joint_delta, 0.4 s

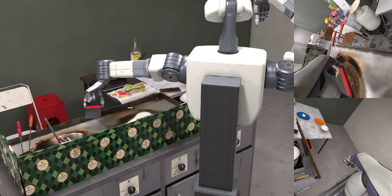R joints 109 20 -70 72 -110 97 -132, 642 -81 800, 0 0 -100, 100 0 0, 96, tips 15 -12 123, 21 106 124, 4 106 125, -13 107 122, -28 104 102. L joints 31 81 -49 66 54 -93 91, 305 748 375, -35 -13 -93, 36 -93 0, 57, tips 15 3 125, 15 -95 126, 6 -45 63, -10 -42 56, -22 -42 51. Torso joints 834. Base. Camera -1330 -143 1236, 86 30 -41, 31 -95 -4

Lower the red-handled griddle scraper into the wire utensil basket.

R500499500499500500500500 L447689411545687626534484t501481501i501518501m500500500r500500500l501501501
